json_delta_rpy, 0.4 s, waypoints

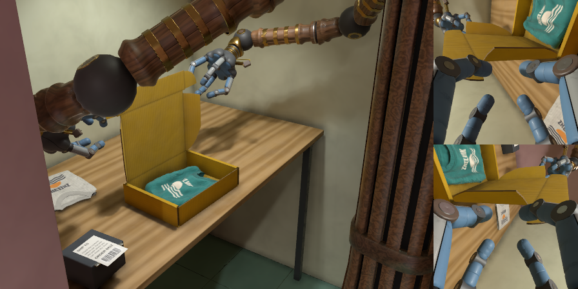R 712 -66 279, -11 91 -41, 76 34 55, 60, tips 0 -40 179, 40 0 179, 0 40 179, -39 0 179. L 652 411 279, 11 -91 -41, -82 15 -55, 60, tips 0 40 179, 40 0 179, 0 -40 179, -39 0 179. Base. Camera -461 1039 829, 64 -64 -43, -71 -70 -1

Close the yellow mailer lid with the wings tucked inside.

{"right": {"position": {"x": -2.5, "y": 14.4, "z": -0.8}, "rotation": {"roll": 0.1, "pitch": -0.2, "yaw": -0.1}, "thumb": {"thumb_x": 0.0, "thumb_y": -0.1, "thumb_z": 0.0}, "index": {"index_x": 0.1, "index_y": 0.0, "index_z": 0.0}, "middle": {"middle_x": 0.0, "middle_y": 0.1, "middle_z": 0.0}, "ring": {"ring_x": -0.1, "ring_y": 0.0, "ring_z": 0.0}}, "left": {"position": {"x": 2.3, "y": -14.5, "z": -0.4}, "thumb": {"thumb_x": 0.0, "thumb_y": 0.3, "thumb_z": 0.0}, "index": {"index_x": 0.1, "index_y": 0.0, "index_z": 0.0}, "middle": {"middle_x": 0.0, "middle_y": -0.1, "middle_z": 0.0}, "ring": {"ring_x": -0.1, "ring_y": 0.0, "ring_z": -0.1}}, "base": {"forward": -0.2, "left": 0.1, "turn_left": 0.0}}
